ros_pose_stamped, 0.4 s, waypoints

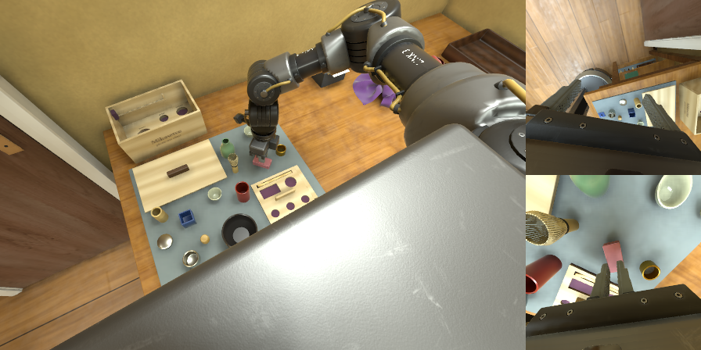R 477 -246 63, 0 0 -100, 64 -77 0, 14. L 411 371 318, 0 0 -100, 84 -54 0, 110. Base. Head -30 62. Camera 106 -32 739, 41 -23 -88, -50 -87 0
right_pose: {position: {x: 0.4768, y: -0.2463, z: 0.0634}, orientation: {x: -0.940, y: -0.342, z: 0.000, w: 0.002}}
right_gripper: {position: 0.0138}
left_pose: {position: {x: 0.4112, y: 0.3712, z: 0.3177}, orientation: {x: 0.878, y: 0.479, z: 0.000, w: 0.000}}
left_gripper: {position: 0.1100}
base: {forward: 0.0000, left: 0.0000, turn_left: 0.000}
head: {pan: -0.522, tilt: 1.082}

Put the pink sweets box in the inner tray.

right_pose: {position: {x: 0.4822, y: -0.2456, z: 0.0560}, orientation: {x: -0.940, y: -0.342, z: 0.000, w: 0.002}}
left_pose: {position: {x: 0.4109, y: 0.3709, z: 0.3179}, orientation: {x: 0.878, y: 0.479, z: 0.000, w: 0.000}}
